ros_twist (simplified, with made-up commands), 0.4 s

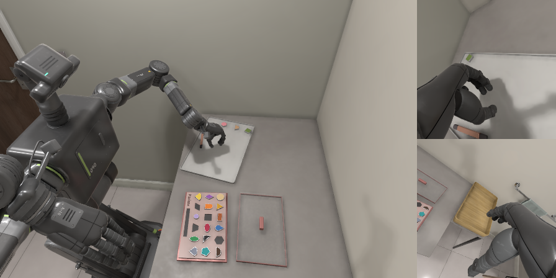R 312 -339 498, 0 0 -100, 100 0 0, 96, tips 15 -12 123, 21 106 124, 4 106 125, -13 107 122, -28 104 102. L 406 382 65, 0 0 -100, -78 -63 0, 28, tips 15 -25 124, 24 -68 126, 7 -68 126, -10 -40 66, -21 -39 60. Base. Camera 590 -538 1019, -17 70 -70, 98 19 -4

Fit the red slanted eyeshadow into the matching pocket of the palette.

right_twist: {linear: {x: -0.001, y: 0.001, z: 0.000}, angular: {x: 0.00, y: 0.00, z: 0.00}}
right_gripper: {position: 0.096}
right_thumb: {thumb_x: 0.000, thumb_y: 0.000, thumb_z: 0.000}
right_index: {index_x: 0.000, index_y: 0.000, index_z: 0.000}
right_middle: {middle_x: 0.000, middle_y: 0.000, middle_z: 0.000}
right_ring: {ring_x: 0.000, ring_y: 0.000, ring_z: 0.000}
right_little: {little_x: 0.000, little_y: 0.000, little_z: 0.000}
left_twist: {linear: {x: -0.022, y: 0.229, z: -0.011}, angular: {x: -0.02, y: -0.01, z: 0.29}}
left_gripper: {position: 0.028}
left_thumb: {thumb_x: 0.000, thumb_y: 0.000, thumb_z: 0.000}
left_index: {index_x: 0.000, index_y: 0.000, index_z: 0.000}
left_middle: {middle_x: 0.000, middle_y: 0.000, middle_z: 0.000}
left_ring: {ring_x: 0.000, ring_y: 0.000, ring_z: 0.000}
left_little: {little_x: 0.000, little_y: 0.000, little_z: 0.000}
cmd_vel: {linear: {x: 0.000, y: 0.000}, angular: {z: 0.000}}
